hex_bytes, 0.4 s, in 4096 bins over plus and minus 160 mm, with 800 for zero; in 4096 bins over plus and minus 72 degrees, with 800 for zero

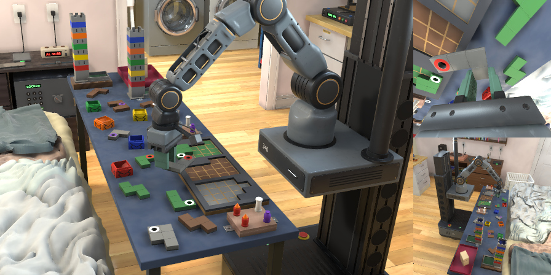R -91 637 1220, 0 100 1, -43 0 -90, 26. Base. Camera 707, 1 42 91, 100 -3 0

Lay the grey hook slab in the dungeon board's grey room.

D2988C8C9802802BA0D49800800800
